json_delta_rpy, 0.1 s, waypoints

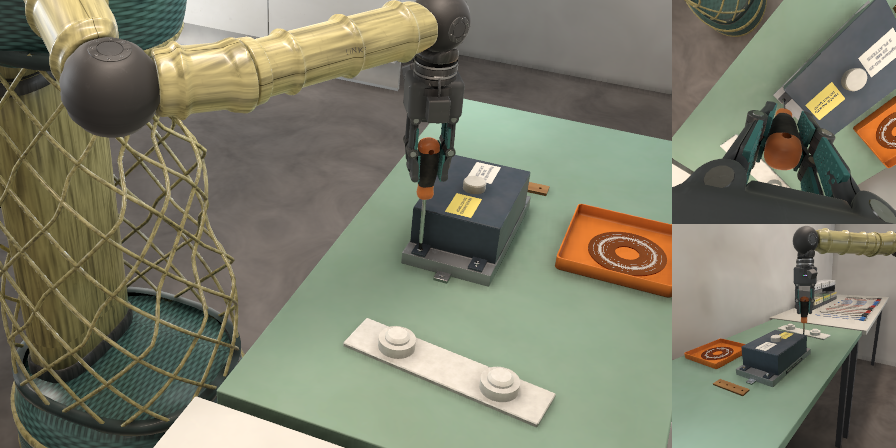R 736 -153 1009, 1 1 -100, 87 49 1, 31. Camera 1088 -1362 1701, -32 78 -54, 92 40 3

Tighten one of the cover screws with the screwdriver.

{"arm": {"position": {"x": 0.4, "y": -0.2, "z": 3.7}, "rotation": {"roll": 0.1, "pitch": 0.0, "yaw": 4.2}, "grip": 0.19}}
